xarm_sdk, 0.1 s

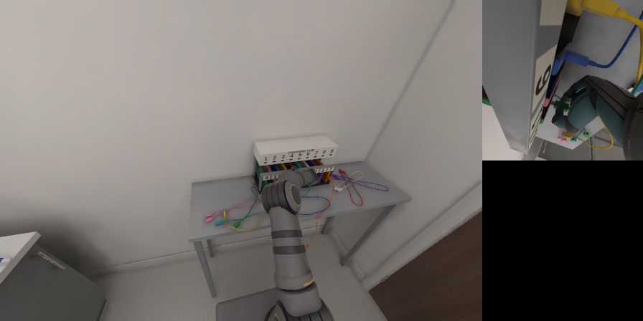R 554 -98 915, 48 87 -11, -15 -4 -99, 3, tips 14 27 90, 15 49 92, 6 38 52. Base. Camera 25 140 1504, 79 -17 -59, -21 -98 0
arm.set_servo_cartesian([553.8, -98.0, 914.9, -96.2, 6.1, -29.5])
arm.set_gripper_position(36)
arm.move_thumb(13.8, 27.3, 90.2)
arm.move_index(15.2, 48.6, 91.8)
arm.move_middle(5.5, 37.9, 52.5)
base.move(0.0, 0.0, 0.0)

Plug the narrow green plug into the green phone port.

arm.set_servo_cartesian([553.6, -96.8, 914.8, -96.2, 6.2, -29.4])
arm.set_gripper_position(0)
arm.move_thumb(17.8, 43.8, 81.7)
arm.move_index(19.2, 33.1, 81.3)
arm.move_middle(5.6, 38.0, 52.4)
base.move(0.1, -0.1, 0.0)
